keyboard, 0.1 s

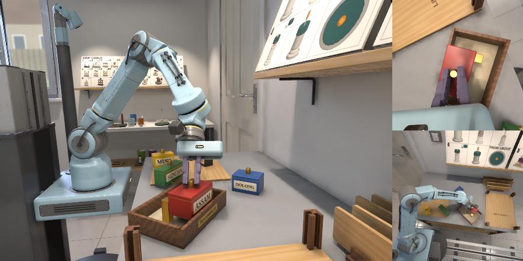R -22 195 518, -5 81 -58, -100 0 8, 13. Base. Camera 291, 0 16 99, 100 2 0

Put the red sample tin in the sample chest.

> f2 x7
